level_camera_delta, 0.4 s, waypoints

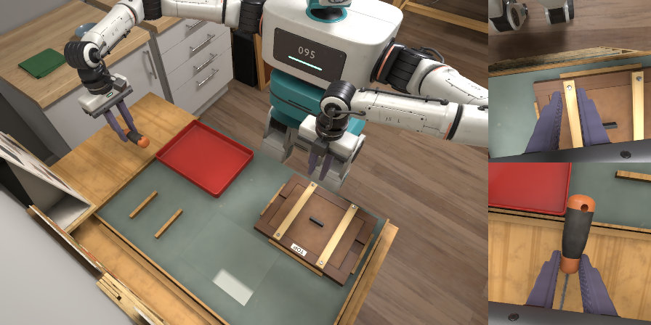R -361 687 616, 10 99 -7, -60 1 -80, 27. L 180 695 473, 0 100 0, 81 0 -58, 22. Base. Camera 798, -2 81 59, 100 2 0

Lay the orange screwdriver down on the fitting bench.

R441546522507500511473 L500500500500500500500 B500500500
